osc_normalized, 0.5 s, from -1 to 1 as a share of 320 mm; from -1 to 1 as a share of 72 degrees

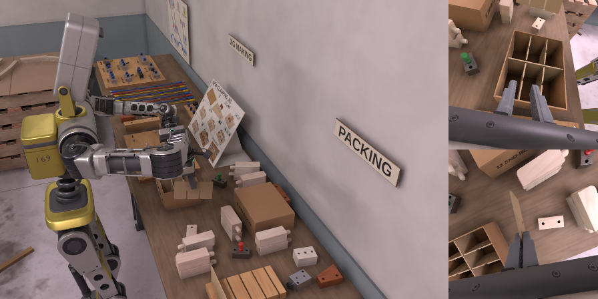R 419 -144 177, 19 -2 -98, -22 -98 -2, 2. L 422 145 134, 1 -74 -67, -100 1 -3, 25. Base. Camera 110 -1416 1136, 27 81 -53, 95 -32 0

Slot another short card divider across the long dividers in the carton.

[-0.065, 0.391, -0.004, -0.014, -0.051, 0.334, 0.94, 0.000, 0.000, 0.000, 0.000, 0.000, 0.000, 0.55, 0.000, 0.000, 0.000]
